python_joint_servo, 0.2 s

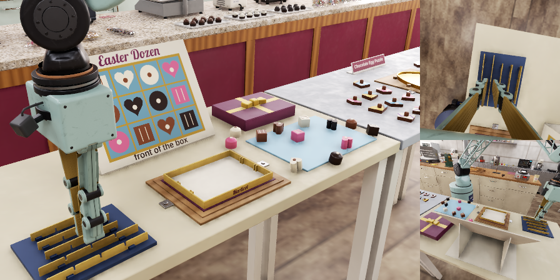R joints 23 47 78 0 55 -25, 872 -358 67, 0 0 -100, 3 -100 0, 16. Torso joints 41. Base. Camera 1097 243 503, -57 -71 -42, -78 63 0
arm.servo_j([0.402, 0.820, 1.366, 0.000, 0.960, -0.430])
arm.gripper.move(0.016)
torso.move(0.041)
base.move(0.000, 0.000, 0.000)

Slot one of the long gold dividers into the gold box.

arm.servo_j([0.403, 0.826, 1.368, 0.001, 0.951, -0.432])
